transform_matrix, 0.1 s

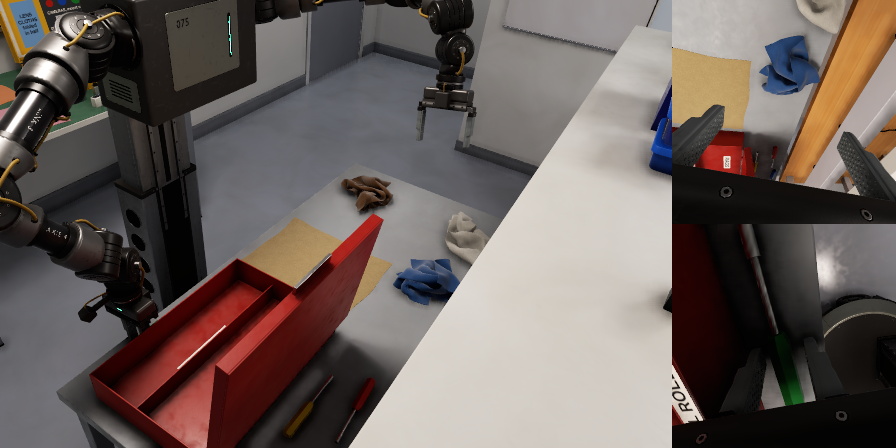R 265 -403 15, 9 0 -100, -100 -4 -9, 37. L 633 277 363, 17 -26 -95, 98 1 17, 110. Base. Camera 997 -841 941, -40 69 -60, 84 54 7
right matrix: 0.041 -0.995 0.090 0.265 -0.999 -0.042 0.000 -0.403 0.004 -0.090 -0.996 0.015; gripper: 0.037
left matrix: 0.037 0.985 0.169 0.633 0.965 0.009 -0.262 0.277 -0.260 0.173 -0.950 0.363; gripper: 0.110
base: 0.000 0.000 0.000

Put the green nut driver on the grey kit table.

right matrix: 0.037 -0.995 0.091 0.265 -0.999 -0.037 0.000 -0.403 0.003 -0.091 -0.996 0.015
